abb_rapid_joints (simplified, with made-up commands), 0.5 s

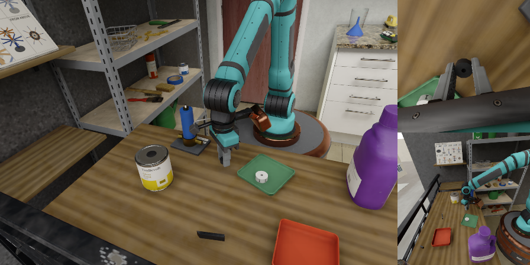R joints 13 10 110 0 60 -142, 694 -148 33, 0 0 -100, -77 -63 0, 25. Camera 1254 -1 542, -76 -31 -57, -31 95 -9
MoveAbsJ [13.1,10.1,109.8,-0.1,59.9,-142.4], v10, fine, tool0;
g_MoveTo 25.1;

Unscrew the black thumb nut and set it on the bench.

MoveAbsJ [13.1,11.0,111.0,-0.1,57.7,-142.4], v40, fine, tool0;
g_MoveTo 19.2;
